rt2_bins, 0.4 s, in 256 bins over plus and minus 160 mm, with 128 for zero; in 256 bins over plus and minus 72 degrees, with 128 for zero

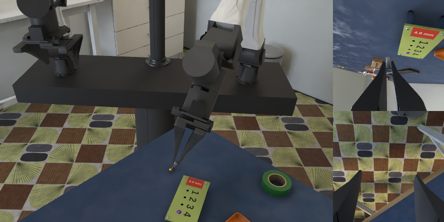R 261 -209 197, 3 2 -100, 1 100 2, 75. L 479 97 88, 64 -32 -70, 19 95 -25, 8. Camera 940 110 525, -82 -7 -57, -8 100 0

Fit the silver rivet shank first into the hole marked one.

0 128 128 128 128 128 128 0 137 146 123 145 112 116 237
